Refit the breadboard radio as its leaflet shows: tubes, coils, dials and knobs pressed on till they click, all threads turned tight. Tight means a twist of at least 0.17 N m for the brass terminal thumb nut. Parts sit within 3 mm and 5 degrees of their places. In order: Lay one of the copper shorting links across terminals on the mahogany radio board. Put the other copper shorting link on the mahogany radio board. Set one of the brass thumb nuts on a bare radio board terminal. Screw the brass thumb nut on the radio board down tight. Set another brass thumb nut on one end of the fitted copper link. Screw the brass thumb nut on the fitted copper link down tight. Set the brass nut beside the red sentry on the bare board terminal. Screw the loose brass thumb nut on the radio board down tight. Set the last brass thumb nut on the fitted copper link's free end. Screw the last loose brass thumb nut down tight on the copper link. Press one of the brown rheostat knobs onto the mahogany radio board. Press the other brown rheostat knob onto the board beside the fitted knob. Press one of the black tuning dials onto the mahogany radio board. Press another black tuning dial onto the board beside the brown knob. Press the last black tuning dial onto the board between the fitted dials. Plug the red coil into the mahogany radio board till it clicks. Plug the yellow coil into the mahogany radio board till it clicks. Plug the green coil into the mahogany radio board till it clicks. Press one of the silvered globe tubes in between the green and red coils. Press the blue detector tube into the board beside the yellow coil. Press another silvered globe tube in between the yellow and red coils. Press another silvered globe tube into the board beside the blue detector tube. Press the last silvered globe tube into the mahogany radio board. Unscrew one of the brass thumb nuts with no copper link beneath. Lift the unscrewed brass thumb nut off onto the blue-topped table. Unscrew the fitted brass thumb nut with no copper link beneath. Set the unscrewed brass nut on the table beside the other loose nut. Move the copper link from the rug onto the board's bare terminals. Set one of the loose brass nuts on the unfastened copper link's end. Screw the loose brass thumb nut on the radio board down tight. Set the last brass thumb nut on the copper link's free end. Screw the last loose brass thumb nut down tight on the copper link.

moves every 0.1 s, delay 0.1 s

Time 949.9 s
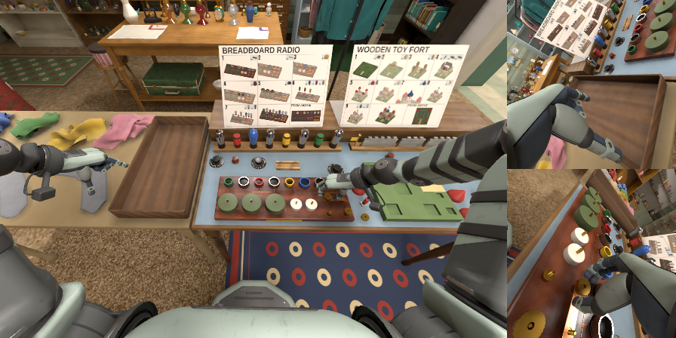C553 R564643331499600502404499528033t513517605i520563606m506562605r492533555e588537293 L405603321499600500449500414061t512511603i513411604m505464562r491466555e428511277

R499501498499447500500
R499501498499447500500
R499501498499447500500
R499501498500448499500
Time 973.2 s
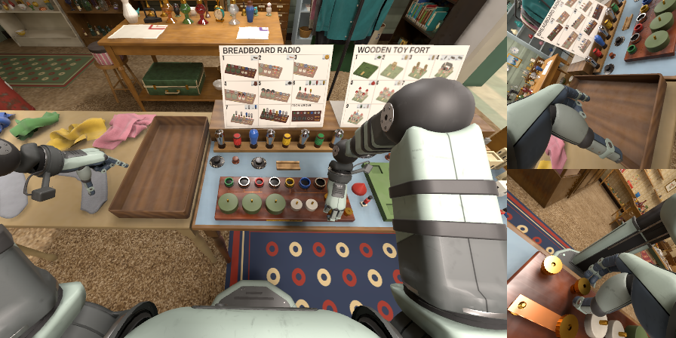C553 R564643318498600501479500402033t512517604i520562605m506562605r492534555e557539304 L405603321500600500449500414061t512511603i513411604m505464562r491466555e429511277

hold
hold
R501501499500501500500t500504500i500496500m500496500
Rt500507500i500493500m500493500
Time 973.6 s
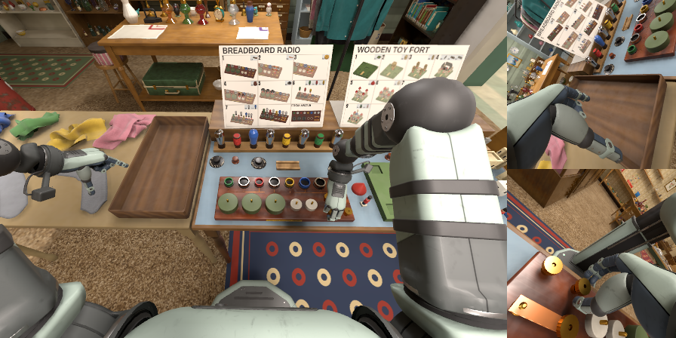C553 R564643318498600501479500402031t512518604i520561605m505561605r492534555e557539303 L405603321500600500449500414061t512511603i513411604m505464562r491466555e428511277

R501501499500501500500t500510500i500490500m500490500
R500500500500501500500t500503500i500499500m500499500
Rt501508498i499497499m500498499r500500499
R500501499t502515495i499494497m499495497r500500497
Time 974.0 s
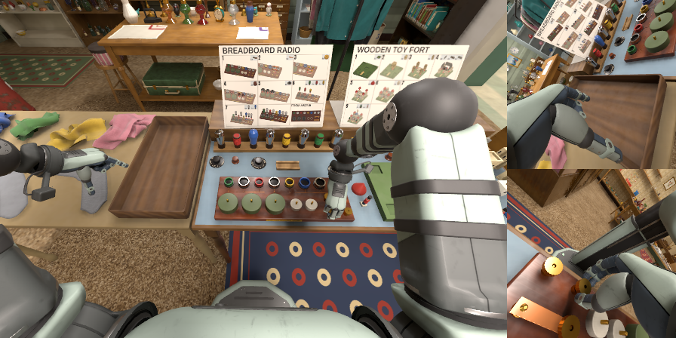C553 R564643318499600500478500403021t512523605i520557606m506556605r492534555e558539304 L405603321500600500449500414061t512511603i513411604m505464562r491466555e428511277

Rt502517494i499491497m499493497
R500500499500504500500
R500500499500522500500t501516495i498490498m500493498r500500498
R501500499500542500500r500500498
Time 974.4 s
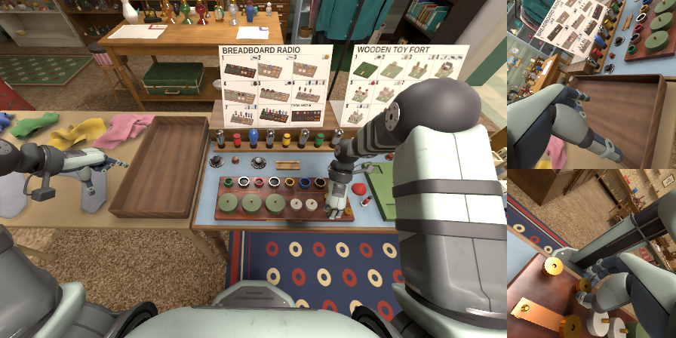C553 R564643318499600501472500404017t513525604i521556605m505554604r492534552e559539303 L405603321500600500449500414061t512511603i513411604m505464562r491466555e428511277

R501500499500552500500r500500498
R501501499500554500500
R500500500500554500500t503517495r500500498
R500500500500554500500e550496467
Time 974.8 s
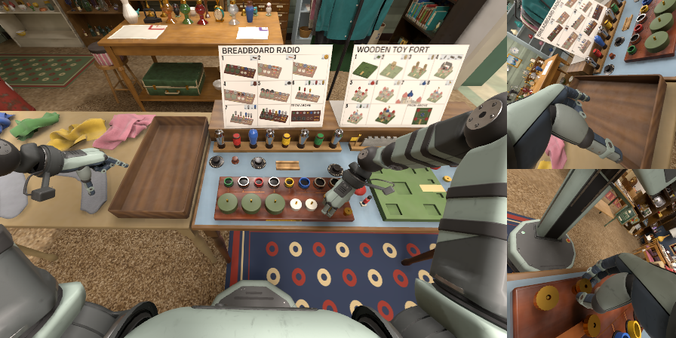C553 R564643318499600500414499449017t511525604i520555605m505554605r492534550e582538297 L405603321499600500449500414061t512511603i513411604m505464562r491466555e428511277

R501501500501554500500
R501501499501554500500r500501499
R501500499500554500500
R501501499500553500500
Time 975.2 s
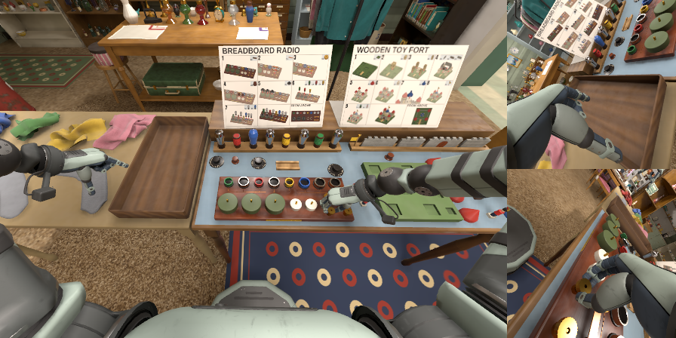C553 R564643319499600501403499526017t512525604i520555605m505554605r492534548e600536283 L405603321499600500449500414061t512511603i513411604m505464562r491466555e428512277

R501501500500553500500
R501500499500554500500r500501499
R501501499500550500500
R501501499500546499500
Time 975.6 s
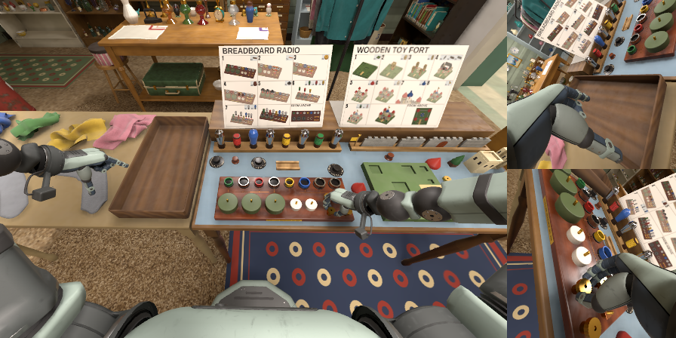C553 R564643318498600500449499586017t512525604i520555605m505554605r492535547e607535275 L405603321499600500449500414061t512511603i513411604m505464562r491466555e428512277

R501501499500540499500
R500501499500534499500
R500501499500529500500
R500501499501527500500
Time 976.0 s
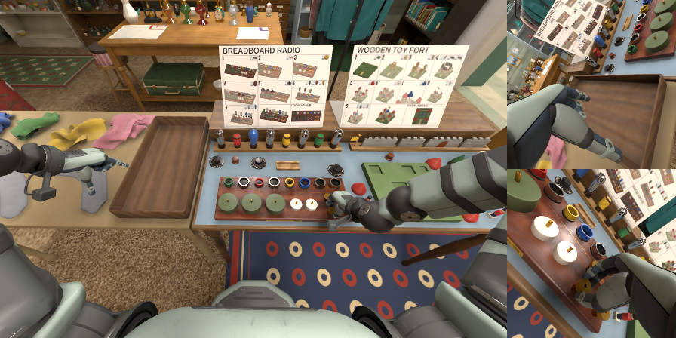C553 R564643318499600500501500600017t512525604i520555606m505554605r492535547e595531285 L405603321499600500449500414061t512511603i513411604m505464562r491466555e428512277

R501501499500527500500
R500501500500528500500
R500501500500529500500
R501501500501529500500
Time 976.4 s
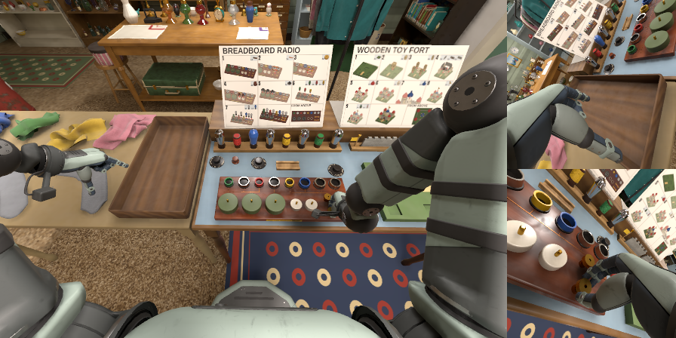C553 R564643317499600500539501592017t512525604i520555605m505554605r492535547e566528296 L405603321499600500449500414061t512511603i513411604m505464562r491466555e428511277

R501501499501535500500
R501501499500545500500
R500501499500553500500
R500501499500555500500t502515495i499491497m500495498r500501500
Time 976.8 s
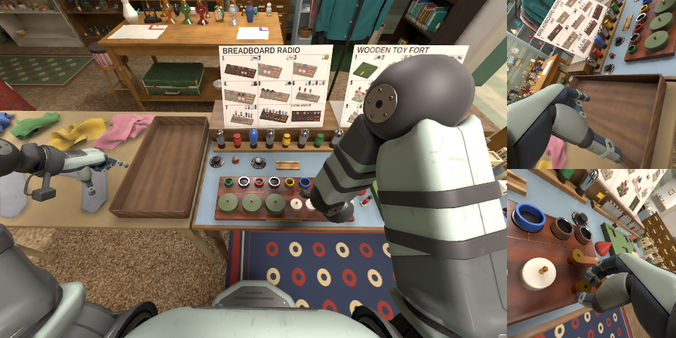C553 R564644317498600500582501557017t512524604i520555605m505553605r492535547e544530298 L405603321500600500449500414061t512511603i513411604m505464562r491466555e429511277

R501501499500554500500t502517494
R501501500500554500500
R500501499500554500500t503518494
R500501499500554500500m500494498
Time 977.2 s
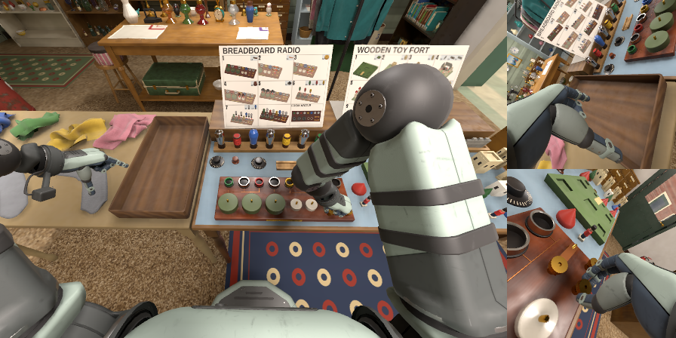C553 R564644318499600501598501482017t510524604i520554605m505554605r492536547e543533299 L405603321500600500449500414061t512511603i513411604m505464562r491466555e428511277

R501501499500554501500
R501501499500555501500t504514496i498492498m500495498
R500501500500554501500t505516495i498491497m500494497
R500501500500554500500t505517494
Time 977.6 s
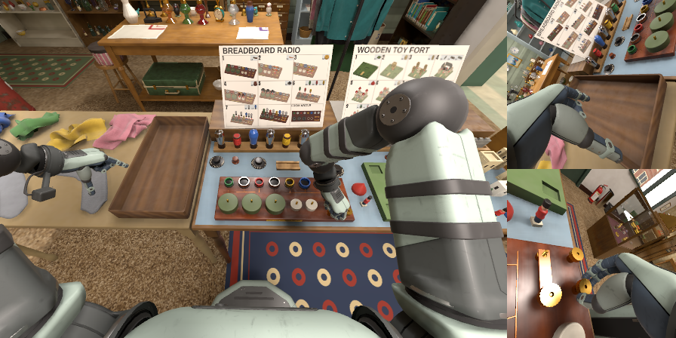C553 R564644318499600501547501412017t511525604i520555605m505554605r492536547e560541304 L405603321500600500449500414061t512511603i513411604m505464562r491466555e428511277

R501501500499540500500t504514496i498492497m500495498
R501500499499519501500t504516495i498490497m499494498
Rt504514496i499492498m500495499
Rt504516495i499491497m500494498
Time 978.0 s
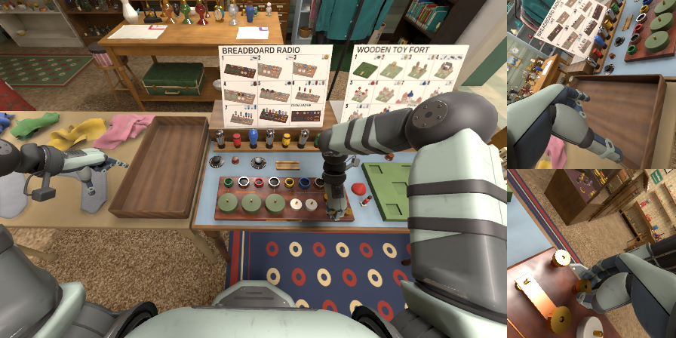C553 R564644318499600500512500401018t512525604i520555605m505554605r492536547e569544304 L405603321499600500449500414061t512511603i513411604m505464562r491466555e428511277

Rt503516495
R501501499501499500500t501508498i499495499m500497499
R500501499501498499500t499500500i499500500m499500500
R500501499500495499500t500499500i500501500m500501500
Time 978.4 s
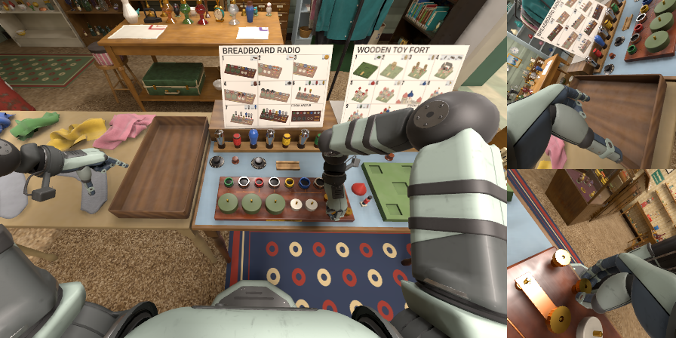C553 R564644318499600501513501401018t512524604i520556605m505554605r492536547e569544304 L405603321500600500449500414061t512511603i513411604m505464562r491466555e428511277

R500501499500491500500i500501500m500501500
R500501499500478500500t501500500i500501500m500502500
R500501498500461500500t500499500i500502500m500502500
R500500498500450500500t500494500i500505500m500506500r500500501
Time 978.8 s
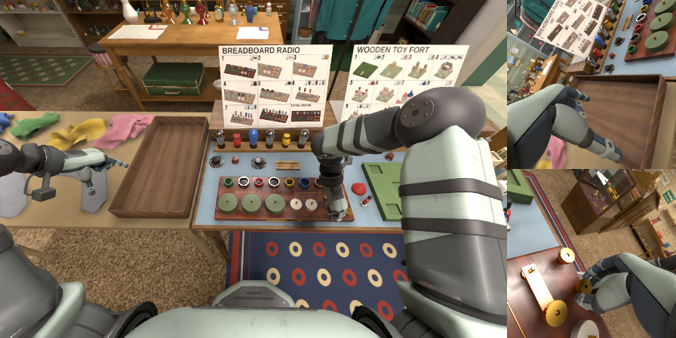C553 R564644318499600501536501407022t513522604i520557605m505556605r492536547e564542304 L405603321499600500449500414061t512511603i513411604m505464562r491466555e428511277

R500500498500447500500t500493500r500499504
R501500499500448500500t500495500r500499504
R502501499500447500500t500499500r500499504
R502501499500446500500m500501500r500499504
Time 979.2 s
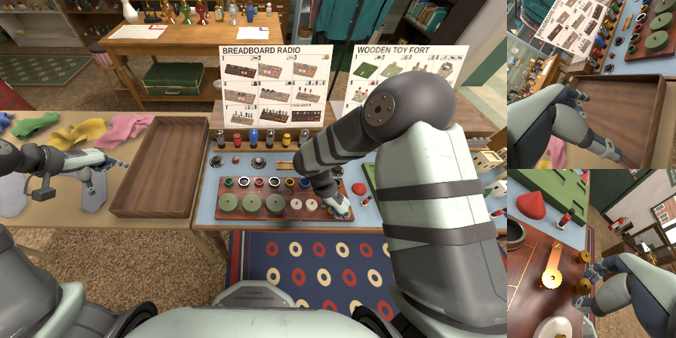C553 R564644318499600500591501458033t512516604i520562605m505561605r492535551e548536302 L405603321500600500449500414061t512511603i513411604m505464562r491466555e428511277

R501501499501447500500r500499504e486488490
R501500499501448500500r500499503
R501500500500447500500
R501501501500447500500
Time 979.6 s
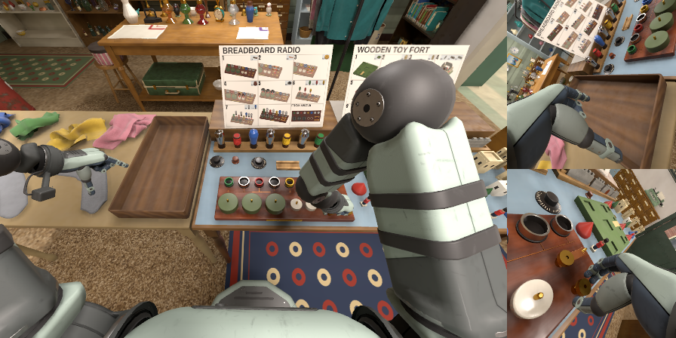C553 R564643317499600500594501534033t512517605i520562605m505562605r492534555e541531298 L405603321500600500449500414061t512511603i513411604m505464562r491466555e428511277

R501501500500449501500
R501501500501455501500
R501500500501464500500
R501500500501470500500
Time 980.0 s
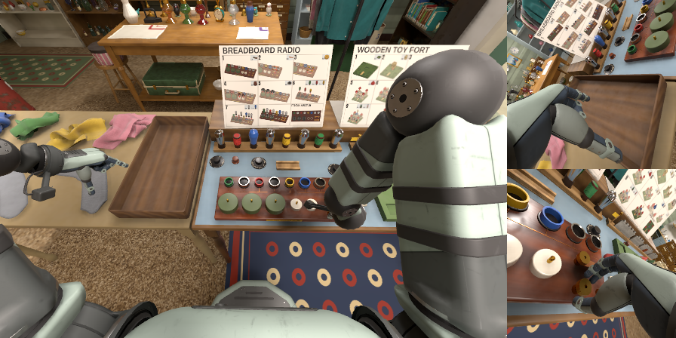C553 R564643317499600500550500587033t512517605i520562605m505562605r492534555e550529298 L405603321500600500449500414061t512511603i513411604m505464562r491466555e428511277

R501501500500473500500
R501501500500473500500e580504477
R501501500500473500500
R501501500500473500500
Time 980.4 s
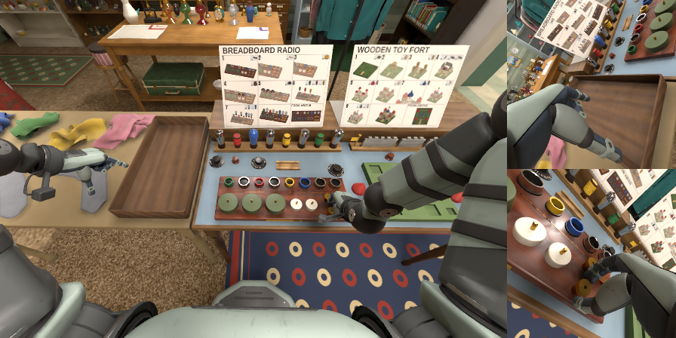C553 R564643318499600501513499599033t512517605i520562605m505562605r492534555e579528292 L405603321500600500449500414061t512511603i513411604m505464562r491466555e428512277

R500500500500472500500
R499500500500466500500
R500501500500459500500
R500501500501454500500
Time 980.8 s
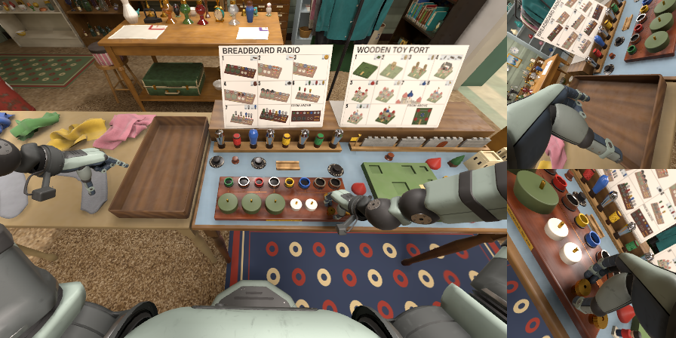C553 R564643318499600500469499595033t512517605i520562605m505562605r492534555e601533280 L405603321500600500449500414061t512511603i513411604m505464562r491466555e428511277

R500501500501450500500
R500501500500447500500
R499501499500446500500
R498500499500447500500
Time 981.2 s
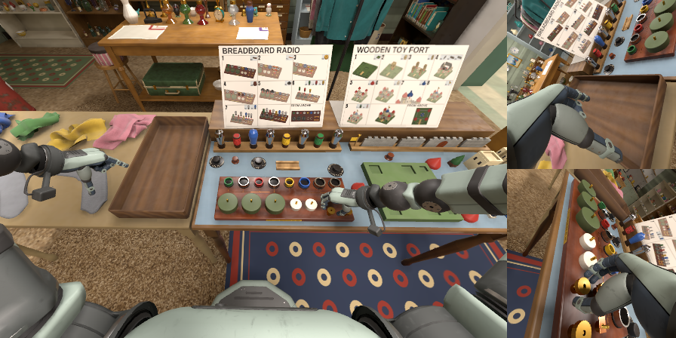C553 R564643319499600501413498549033t512517605i520562605m505562605r492534555e605536278 L405603321499600500449500414061t512511603i513411604m505464562r491466555e428512277

R499500498500447500500
R499501498499446500500
R498501498499447500500
R499501499500448500500
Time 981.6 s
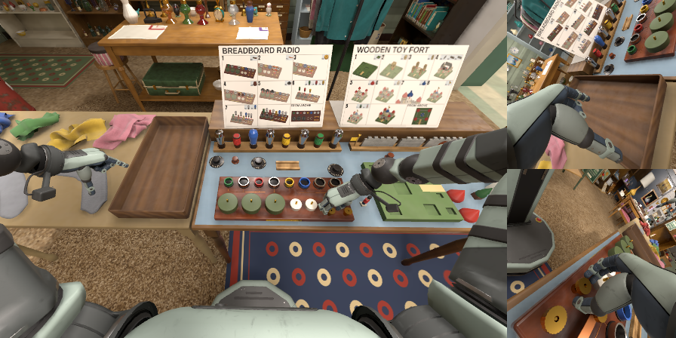C553 R564643319499600501404499474033t512517605i520562605m505562605r492534555e594537289 L405603321499600500449500414061t512511603i513411604m505464562r491466555e428511277

R499501498500447500500
R499501498500447499500
R499501498500447499500
R499500498500456500500e445502510
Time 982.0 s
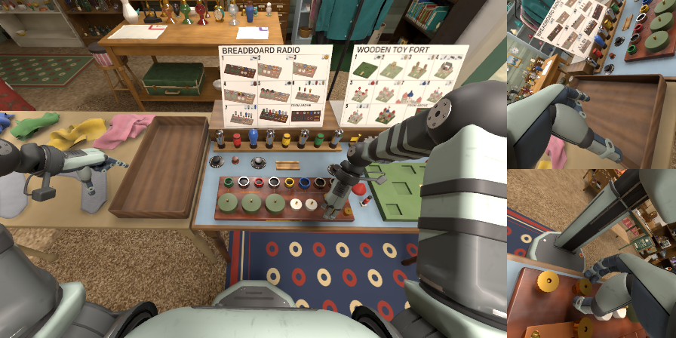C553 R564644318499600501450501413033t512517605i520562605m505562605r492534555e572538301 L405603321499600500449500414061t512511603i513411604m505464562r491466555e428511277

R500500498499476500500
R501501499500493500500
hold
hold
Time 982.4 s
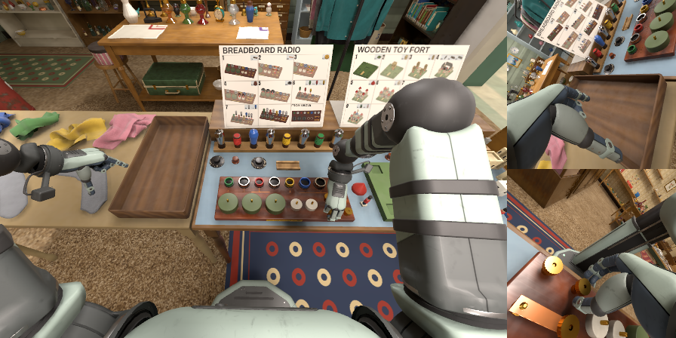C553 R564644318499600501479500402033t512517605i520562605m505562605r492534555e557539304 L405603321499600500449500414061t512511603i513411604m505464562r491466555e428511277

R500500499500501500500t500503500i500497500m500498500
Rt500507500i500494500m500494500
R501501499500501500500t500509500i500491500m500491500
Rt500505500i500495500m500495500
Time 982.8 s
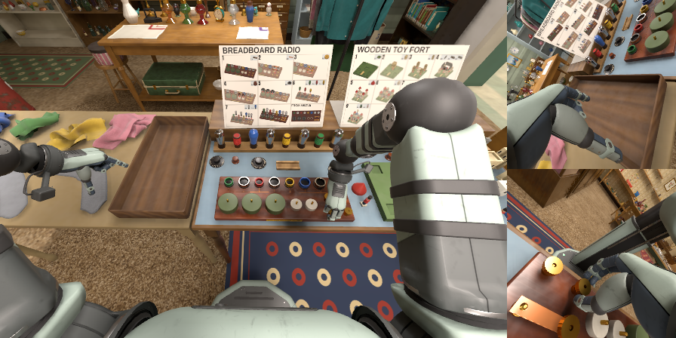C553 R564643318499600500479500402025t512521605i520558605m505558605r492534555e557539304 L405603321500600500449500414061t512511603i513411604m505464562r491466555e428511277

R500501499500501500500t500499500i500495500m500495500
Rt501503499i499497499m500499499
Rt501511497i499495498m500496498r500500498
R501501500500504500500t502519494i499492497m500494497
